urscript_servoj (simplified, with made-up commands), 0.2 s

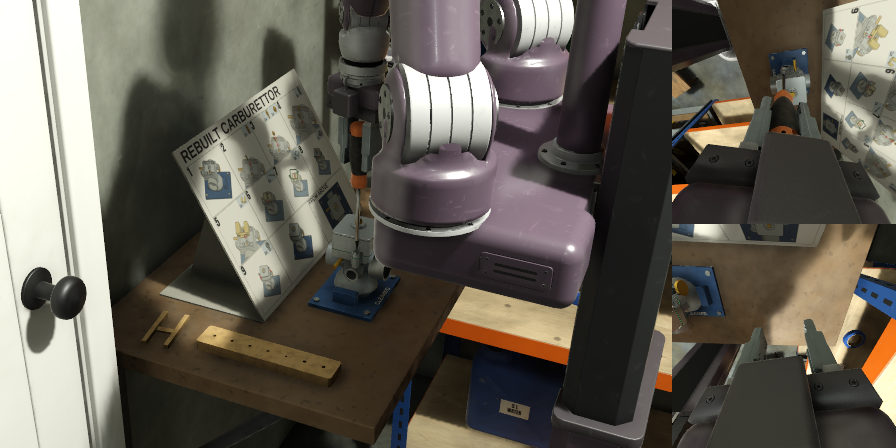R joints 42 12 68 83 0 18 -56, 287 -397 172, -1 1 -100, 22 -97 -1, 50. L joints -57 23 33 91 0 33 129, 271 -139 267, 0 1 -100, 95 -33 -1, 32. Torso joints 873. Base. Camera -191 1050 852, 34 -81 -48, -92 -40 3
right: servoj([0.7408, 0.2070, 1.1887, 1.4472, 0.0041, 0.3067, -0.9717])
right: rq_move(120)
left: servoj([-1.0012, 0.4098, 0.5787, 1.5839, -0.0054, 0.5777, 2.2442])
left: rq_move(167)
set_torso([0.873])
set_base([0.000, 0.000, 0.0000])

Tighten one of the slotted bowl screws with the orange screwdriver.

left: servoj([-1.0044, 0.4069, 0.5813, 1.5872, -0.0091, 0.5736, 2.7368])
left: rq_move(192)
set_base([0.000, 0.000, 0.0002])
